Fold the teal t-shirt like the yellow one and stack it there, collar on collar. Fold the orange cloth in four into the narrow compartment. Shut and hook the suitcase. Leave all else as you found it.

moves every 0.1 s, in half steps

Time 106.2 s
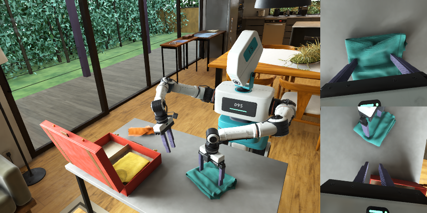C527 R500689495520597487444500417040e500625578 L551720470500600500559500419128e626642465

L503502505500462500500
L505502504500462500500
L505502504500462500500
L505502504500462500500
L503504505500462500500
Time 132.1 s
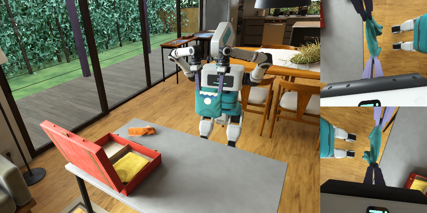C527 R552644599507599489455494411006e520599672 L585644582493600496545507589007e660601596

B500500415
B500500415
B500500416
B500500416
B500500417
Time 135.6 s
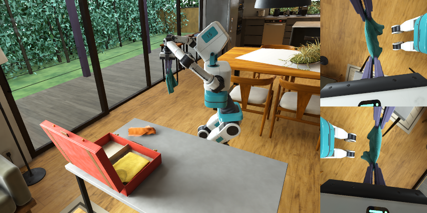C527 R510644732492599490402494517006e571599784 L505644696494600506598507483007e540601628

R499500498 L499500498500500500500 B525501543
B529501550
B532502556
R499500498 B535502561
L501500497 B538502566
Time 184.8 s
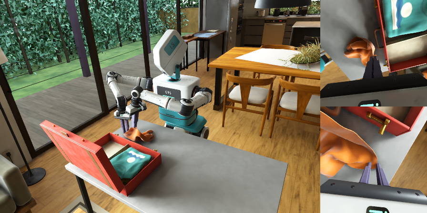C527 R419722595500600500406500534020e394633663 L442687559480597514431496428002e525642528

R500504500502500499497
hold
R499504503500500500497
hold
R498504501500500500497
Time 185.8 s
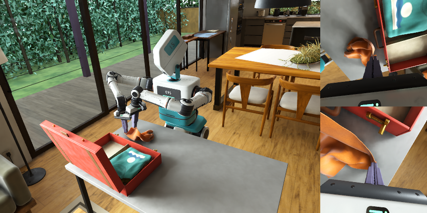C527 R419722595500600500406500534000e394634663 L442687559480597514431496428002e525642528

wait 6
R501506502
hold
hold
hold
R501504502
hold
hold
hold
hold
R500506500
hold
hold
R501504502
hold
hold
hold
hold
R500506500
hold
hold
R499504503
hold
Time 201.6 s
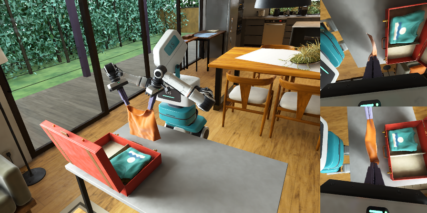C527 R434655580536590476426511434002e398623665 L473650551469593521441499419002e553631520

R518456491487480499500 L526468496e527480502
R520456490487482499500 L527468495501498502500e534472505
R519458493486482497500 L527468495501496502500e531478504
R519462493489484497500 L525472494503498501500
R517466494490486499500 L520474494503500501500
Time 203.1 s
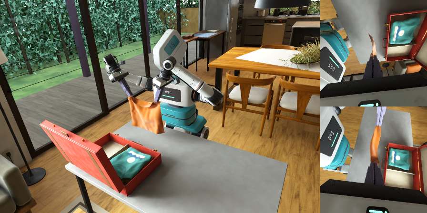C527 R441639577544585471444501417002e399620660 L483638549466591523443500418002e563624521

hold
hold
hold
hold
hold
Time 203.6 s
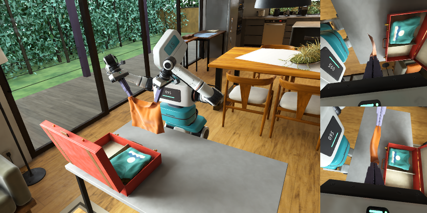C527 R441639577544585471444501417002e399620660 L483638549466591523443500418002e563624521

hold
hold
hold
R501498497495500503500 L500502496497500502500
R500498496492500505500 L499504491493500504500
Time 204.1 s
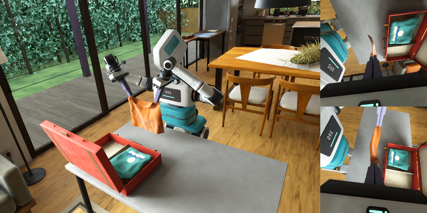C527 R441639577543585469444498417002e399620661 L483639548465591521443498418002e563624521

R499500491488500507500 L500502488490500506500
R499502487485500510500 L500502486485500510500
R498502485481500512500 L500502481482498513500
R497502481479500516500e501500521 L501502478481498514500
R496502479479500516500 L501504478478500514500
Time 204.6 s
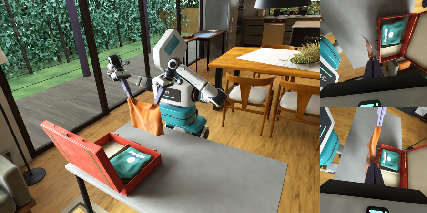C527 R441639573533583455445478419002e399621665 L483639544456589507445479419002e569625520

R497502481478500514500 L501504478478500514500
R497504481478500514500 L501502478479500516500
R497504481479500516500 L501502478479502516500
R496502479479500516500 L500502477479500516500
R496502479480500513500 L500504477481500514500
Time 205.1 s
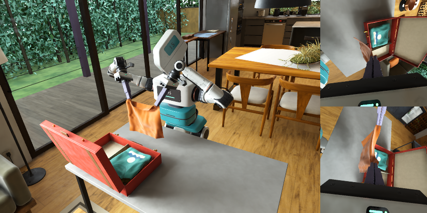C527 R440640567522576438450455426002e398623669 L483640537443581489450455426002e577628520

R497502483481500512500 L500504481481500512500
R499502487484500512500 L499502484485500510500
R498502489488500507500 L500500488489500509500
R497502492492500505500 L501502490492500505500
hold
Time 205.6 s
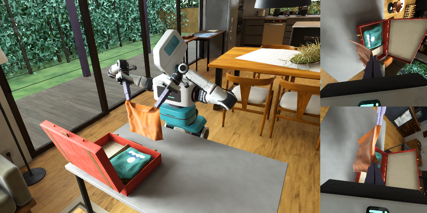C527 R439641564517569430454442433002e397625672 L483641534437575480454443432002e582631520

R500500500
hold
hold
hold
hold
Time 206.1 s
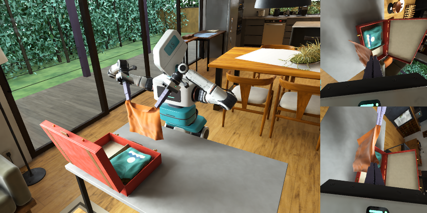C527 R439641564517569430454442432002e397625672 L483641534437575480453443432002e582631520

hold
hold
hold
hold
hold
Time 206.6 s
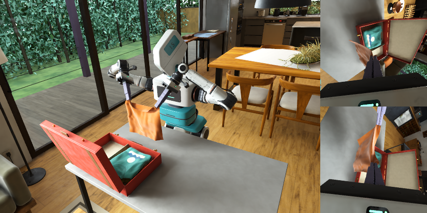C527 R439641564517569430454442432002e397625672 L483641534437575480453443432002e582631520

hold
hold
R497506495502500499500 L498504497501500502500
R495512492504500500500 L495510492503500501500
R490520488503500498500 L493518485503500498500
R486524485505500497500 L490524485505500497500
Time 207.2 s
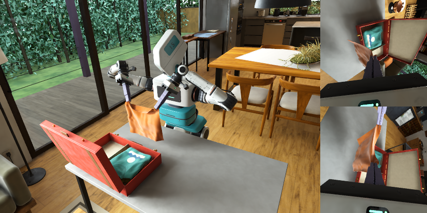C527 R438643562517571431454444431002e397626670 L482643532438576481453444431002e582633519

R487530487507500496500e499502491 L489530486507500496500
R490536488507500496500 L491536486507500496500e503512498
R493538493506502494500 L496538490507500496500
R497540499508500495500 L501540497508500495500
R501542502508500495500 L501542502508500495500
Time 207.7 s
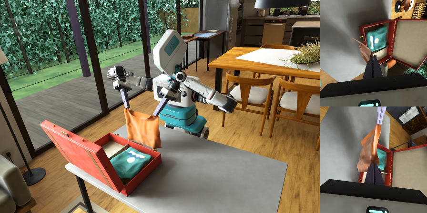C527 R436653560521574436451452428002e396628668 L480653529441580487451451428002e582637519

R502542503508500495500 L502542503508500495500
R504538507508500495500 L504538507507500493500
R507534512508500495500 L509534511507500493500
R513530520510500494500 L514530519510500494500
R519526526511500491500 L519528526512500493500
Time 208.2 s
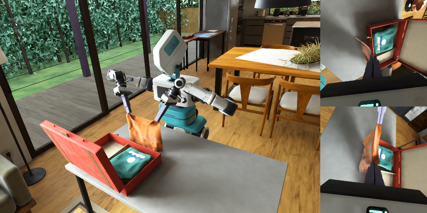C527 R438663562525578443448461424002e395631668 L482663532446584493448460424002e584641518

R521526529511500491500 L521526529511500491500
R522528531512500493500 L521526529511500491500
R519528530512500493500e501500509 L521526529510500494500
R520528528512500493500 L520528528510500494500
R519526526510500494500 L519528526510500494500
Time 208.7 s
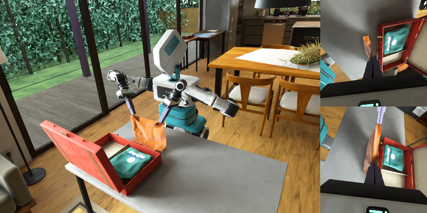C527 R443671570531582451446473421002e395632671 L488671540451587502446472420002e586643518

R517528527510500494500 L516528525509500492500
R519528526510498494500 L517528527509500492500
R519528526510498494500 L519528526510500494500
R518528524508500495500 L518528524510500494500
R517530523507500493500 L517530523510500494500
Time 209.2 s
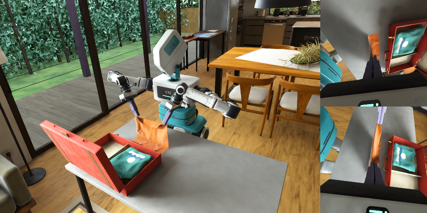C527 R448678578535584459445483418002e394635673 L493678547457590510445483418002e588646518

R515530524507500493500 L517532523507500493500
R515530524508500495500 L517532523507500493500
R517532523508500495500 L515532524508500495500
R514532519508500495500 L514532522508500495500
R512530519507500496500 L513528518507502496500e514506503
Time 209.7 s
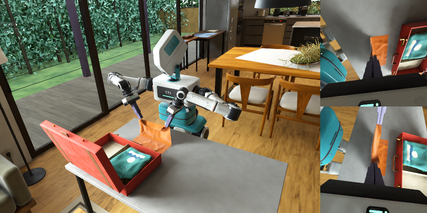C527 R453687584540585465444493417002e394639675 L497687554462591517444492417002e590650519

R510524515505500497500 L511524514505502497500
R507518512505500497500 L507518512503500498500
R505514508e501496502 L504514507
L502506503502500499500
hold
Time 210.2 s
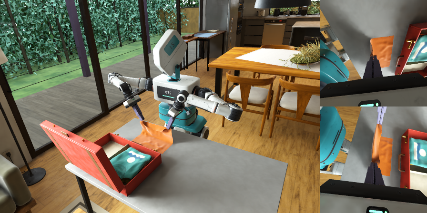C527 R454692587542585468444497417002e394640676 L499692556464591520444496417002e592651519

R500500500 L500500500
hold
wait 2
R498504497502502499500 L497502495499498498500
R496506493504504500500 L495506492501496497500
R493510488506508501500 L491508486501496497500
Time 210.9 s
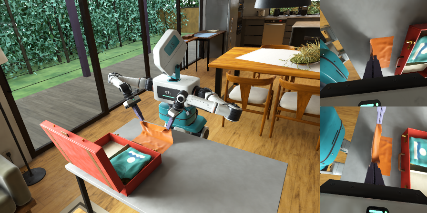C527 R454693586542585469443498418002e393639675 L498693556464591520445497417002e591651519

R491512486508510502500 L489510483500494496500
R490516485508512502500 L488514481500492493500
R489518483509512504500 L487516480500492493500
R489518483509512504500 L487516480500492496500
R489518483509514504500 L487516480500492496500
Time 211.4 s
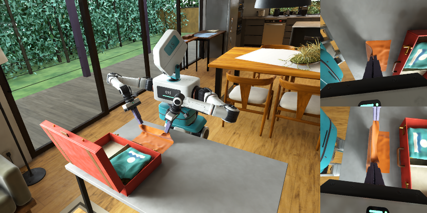C527 R451697582536589472434503425002e393637668 L495696550468593518451500413002e586652518

R490518485509514504500 L488516481500492493500
R489520486509514504500 L488518481500492493500
R488520484509514504500 L487518480498492494500
R489518483509512504500 L488518481498492494500
R489520483509514504500 L488520481498490494500
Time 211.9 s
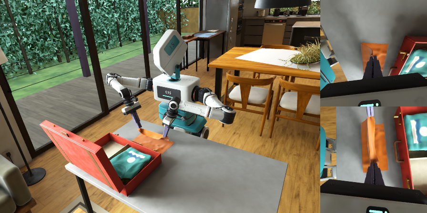C527 R448702577530592476425507434002e394636660 L492701545473595516457503410002e581653516

R490520485509514504500 L488520481498492494500
R490520485510514505500 L488520484498492494500
R491520486510514505500 L489522483498492494500
R493522488510514505500 L490522485500492493500
R491522489510514505500 L491522486499490491500
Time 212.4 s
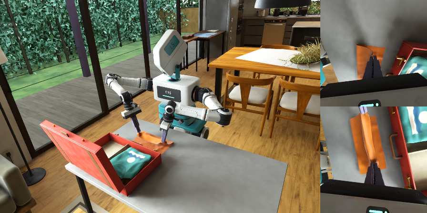C527 R446708573523596482416510446002e395634651 L489707540478597513465505406002e576654515

R494522490510516505500e511488465 L493524488497490492500
R495522492511516507500 L493524488497492492500
R496520493510514508500 L494524490497492492500
R497518495509512506500 L495522492497492492500
R497514495508510505500 L497518495498494494500
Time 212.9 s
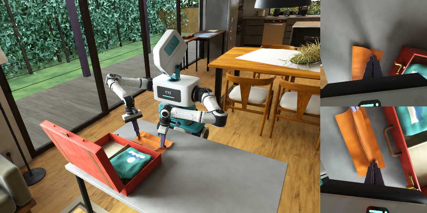C527 R445714571515598489409509459002e398632642 L487714537485598510473505404002e570655515

R498510497505508504500 L500512496500496496500
R499506498 L499506498
R500502500
hold
hold
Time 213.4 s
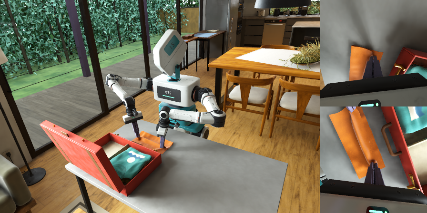C527 R444716570512599491408508462002e399631640 L486716537487599509475506403002e568656515

R500508500503500501500 L500506500495500496500
R498514501505502504500 L500514500493500493500
R498516501507502507500 L499516498493500493500
R500514500507500507500 L499512498496500493500
L500506500
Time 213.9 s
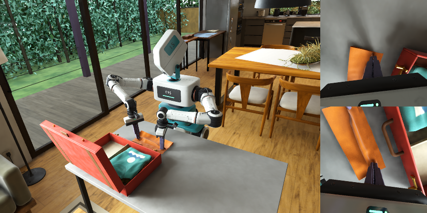C527 R444719571508600496407506463002e400631635 L486719537493600505475503403002e564656515

hold
hold
hold
R500502500500500500522 L500502500500500500520
hold
hold
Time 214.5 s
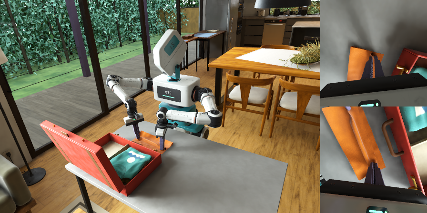C527 R444719571508600496407506463002e400631635 L486719537493600505475503403019e564656515

hold
hold
hold
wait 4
R496502498498500501500 L500500496
R489504493 L496502490
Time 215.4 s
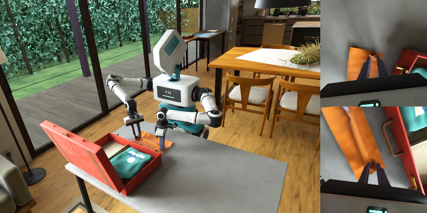C527 R444719570507600495407505463024e400632635 L486719536493600505475503403022e564656515

R485504491 L496504486
R483502492 L496502486
R486500492 L496500486
R486498492 L494500487
R485500491 L494500487
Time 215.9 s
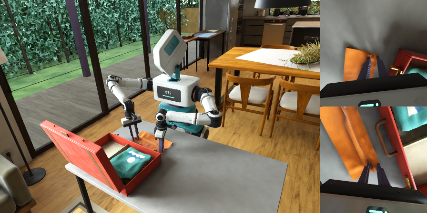C527 R439719568507600495407505463024e400633635 L485719532493600505475503403022e564656515

R485500491 L496500486
R486500492 L496500486
R485500491 L496500486
R483500492 L494500487
R486500492 L493500485
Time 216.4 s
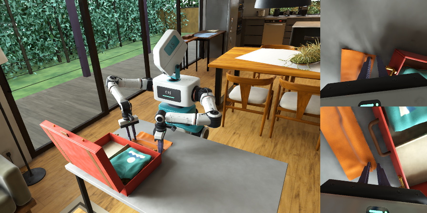C527 R435719565508600495407505463024e400634635 L484719528493600505475503403022e563656515

R485500491 L496500486
R485500491 L496500486
R489492493 L495492489
R496480498 L498480497
R504460502498492501500e504476510 L503458501499502503500e504474500
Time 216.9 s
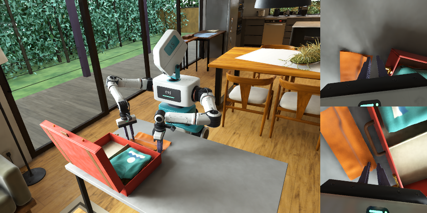C527 R432716564508600495408505462024e400634635 L483716526493600505475503403022e562655515

R514438510496482500500 L508436505500506504500
R527422516494474499500 L516422511502510503500
R537414522496468498500 L523414518502512503500
R538422523496466498500 L526422519502512503500
R535440523494470499500 L527440516502514503500
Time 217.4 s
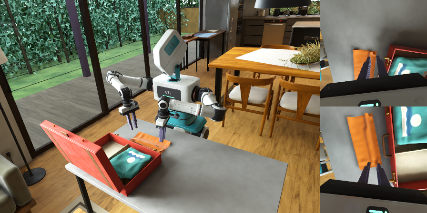C527 R441695569510599492421503438024e400626641 L488695530489599507465503406022e568646515

R524464516496478498500 L518464510501510502500
R510486508 L507486503
L501498502
L500500500500500500500
hold
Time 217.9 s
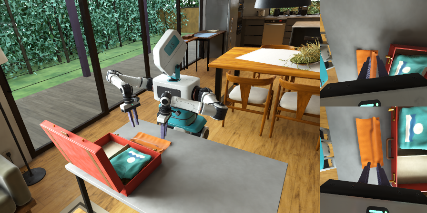C527 R443692571512599492426503433024e400625643 L490692531489599507462502408022e570645515

hold
R496500498503506501512 L497502507498506501514
R491500496504512500500 L497500514498512501500
R487500494506518498500e506492494 L494500520497516502500
R484502493508524497500 L493500526494520502500
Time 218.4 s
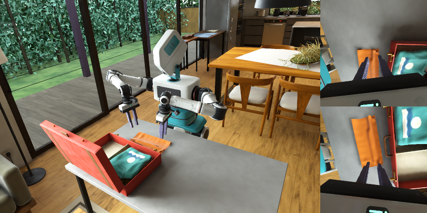C527 R441692570512599494419506442036e401624642 L489692534488599506453500412036e569645515

R481502493511528498500 L491500531492526503500
R481504493512532500500 L488502534490528504500
R483506492512532500500 L486502535492528503500
R485506491510532501500 L486502535492530503500
R486508492510532501500 L486502535491530501500
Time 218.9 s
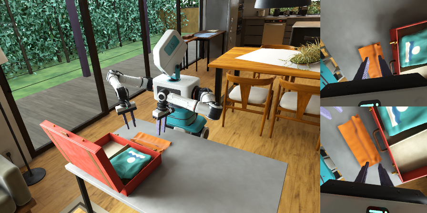C527 R436694567512599501405511470036e403623637 L486693544487599501431492428036e563644516

R489508493510532501500 L486502535491528501500
R490510495510532501500 L484502534491528501500
R492508495510532501500 L482504532493528500500
R495510496510532501500 L481504533493528500500e467488507
R496512498509532504500 L481504533493530500500
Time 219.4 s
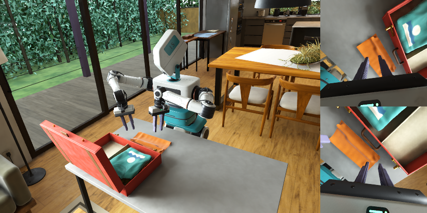C527 R434696566512599508401512502036e405623633 L481693553487599496414487451036e554642517

R499514498509532504500 L480504532493530500500
R502520499509532504500e511494484 L480504532493528500500
R502528499509532504500 L479504530492528498500
R502532496509532504500 L477504531492528498500
R505540497509532504500 L474506530492528498500
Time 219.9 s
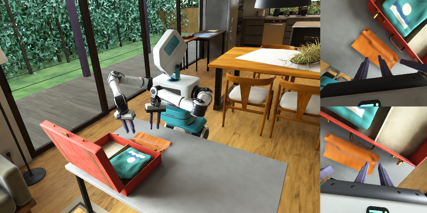C527 R434704565512598514406507533036e407623628 L474695562487599492404485477036e543640520

R507546496508530505500 L473508529492530498500
R507546496508528505500 L473510531492530498500
R506542494508526505500 L469512534491530496500
R505532497505520504500 L469514534491530496500
R503522498502514503500 L469516534491530496500
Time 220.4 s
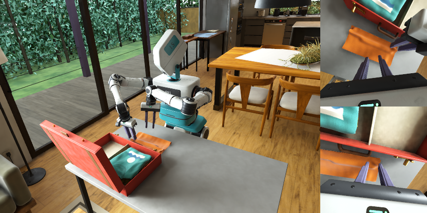C527 R436714564511598517416500555036e409627622 L466698570487598487401488507036e529640526

R503512498501506502500 L468516532491530496500
L468518532492530495500
L467520530492528495500
L469522529493526497500
L470524528495526496500
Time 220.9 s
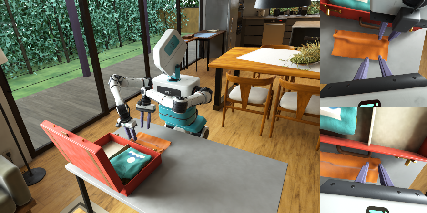C527 R436715564511598517417500556036e409627622 L457704579488598483406494535036e517640534

L471524525495524496500
L473526521498522497500
L475530520498522497500
L477532517499518498500
L481532514499514498500
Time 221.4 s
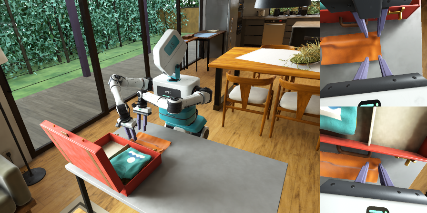C527 R436715564511598517417500556036e409627622 L450712584488598483415499552036e510644540

L488526510499510498500
L490518506497508499500
L496510505
hold
L500500500
hold
